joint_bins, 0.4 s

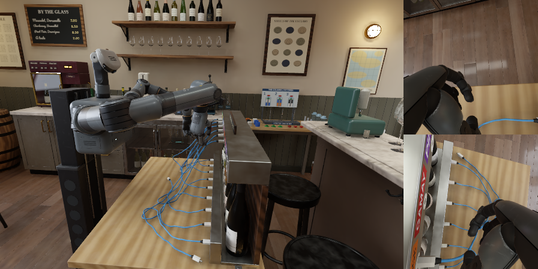R joints 88 63 -68 87 -74 95 -15, 562 -99 357, 30 60 -74, -43 -60 -67, 11, tips 17 27 108, 26 66 109, 6 43 75, -13 40 66. L joints 73 117 -97 103 -76 64 -60, 426 470 183, 36 -48 -80, 41 -69 60, 11, tips 17 -27 108, 26 -66 109, 6 -44 75, -13 -40 67. Torso joints 667. Base. Camera 601 -997 636, -7 96 -28, 100 8 2

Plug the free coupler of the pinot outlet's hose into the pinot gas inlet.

117 187 131 181 125 142 115 30 128 128 128 128 128 128 128 128 128 128 128 128 128 128 128 128 128 128 128 30 128 128 128 128 128 128 128 128 128 128 128 128 128 128 128 128
